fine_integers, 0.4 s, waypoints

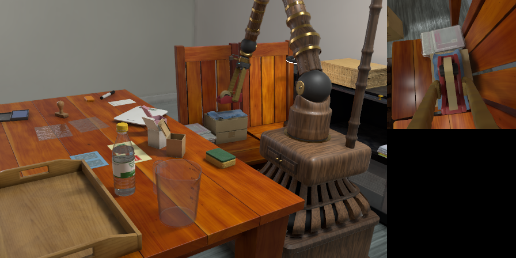R 13 -671 710, 28 -1 -96, -2 -100 0, 57. Camera 1227 1236 1350, -42 -84 -36, -90 44 3
1273,-67103,70962,31055,-379,4511,5705

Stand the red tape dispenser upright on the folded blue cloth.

524,-67183,67183,31041,-352,4356,4800
